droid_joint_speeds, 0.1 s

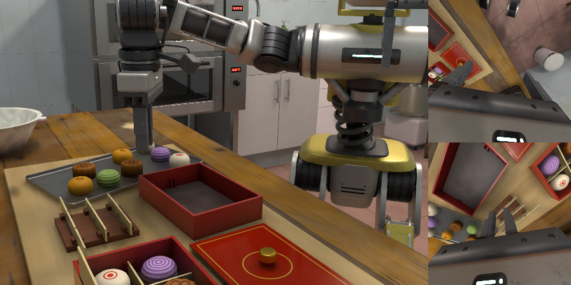R joints 125 56 -124 85 -71 88 -78, 474 -362 170, -1 0 -100, 98 19 -1, 19. L joints 125 23 -92 89 122 -102 69, 398 68 312, 0 0 -100, 0 100 0, 110. Torso joints 335. Base. Camera 1115 -53 386, -92 -27 -30, -28 96 1

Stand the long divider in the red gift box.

[-0.32, -0.22, -0.06, -0.68, 0.01, -0.15, 0.57, 0.83, 0.00, 0.00, 0.00, 0.00, 0.00, 0.00, 0.00, 0.00, 0.000, 0.000, 0.000, 0.00]
